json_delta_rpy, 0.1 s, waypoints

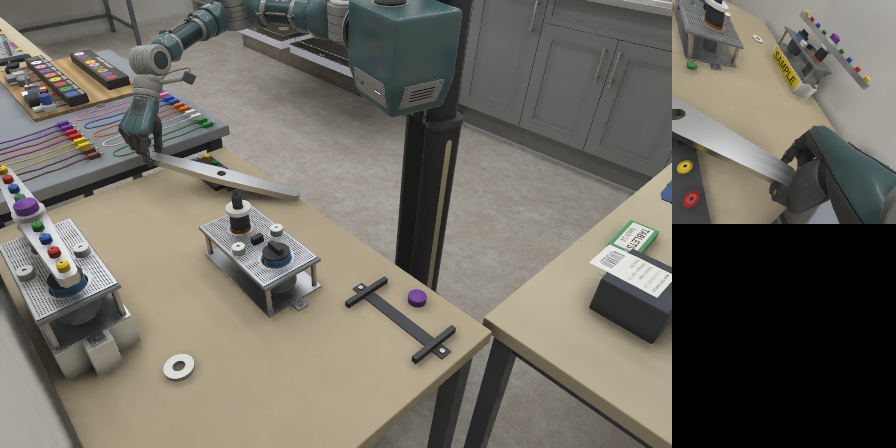R 579 -186 875, -1 -1 -100, 64 77 -1, 13, tips 15 26 124, 16 64 125, 7 45 62, -10 42 56, -22 42 51. Base. Camera 666 937 1458, -36 -71 -60, -89 46 -1

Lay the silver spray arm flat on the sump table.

{"arm": {"position": {"x": 4.1, "y": 8.3, "z": 39.2}, "rotation": {"roll": 0.0, "pitch": 0.0, "yaw": -0.1}, "grip": 0.00, "thumb": {"thumb_x": 1.1, "thumb_y": 13.6, "thumb_z": -3.6}, "index": {"index_x": 2.0, "index_y": -14.3, "index_z": -4.1}, "middle": {"middle_x": 0.0, "middle_y": 0.0, "middle_z": -0.1}, "ring": {"ring_x": -0.2, "ring_y": -0.1, "ring_z": 0.0}, "little": {"little_x": 0.6, "little_y": -0.8, "little_z": -0.1}}, "base": {"forward": -0.1, "left": -0.2, "turn_left": 0.0}}
